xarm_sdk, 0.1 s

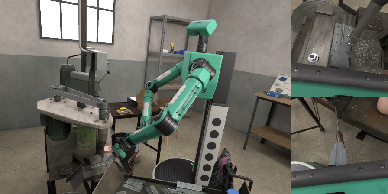R 432 135 66, 21 67 -72, 96 -29 1, 0. L 592 372 106, 66 43 -62, 56 -83 2, 0. Base. Camera 325 1344 836, 6 -96 -27, -99 -9 9
right.set_servo_cartesian([432.5, 135.4, 65.5, 179.2, -44.3, 73.8])
right.set_gripper_position(0)
left.set_servo_cartesian([591.8, 372.1, 106.1, 178.4, -51.9, 35.3])
left.set_gripper_position(0)
base.move(0.0, 0.0, 0.0)

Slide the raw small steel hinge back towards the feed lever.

right.set_servo_cartesian([432.9, 135.2, 65.4, 179.2, -44.4, 73.9])
left.set_servo_cartesian([569.1, 357.7, 101.9, 178.7, -51.2, 35.0])
base.move(0.1, 0.1, 0.0)
